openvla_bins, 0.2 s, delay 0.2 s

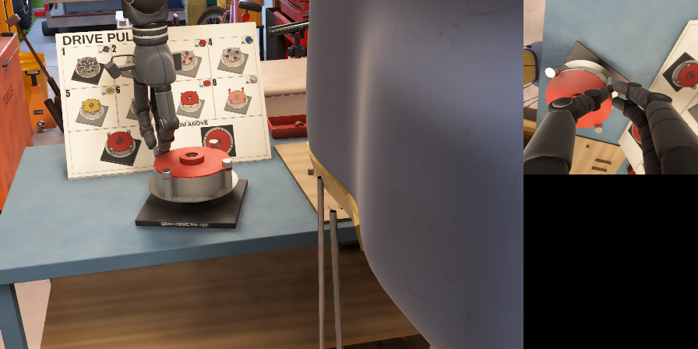R -184 -66 1147, 3 91 42, -48 -36 80, 5, tips 0 -14 177, 15 13 178, -15 12 178. Camera 534, -2 -91 -42

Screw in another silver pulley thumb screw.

128 128 128 128 132 130 0 128 132 128 128 128 128 128 124 128
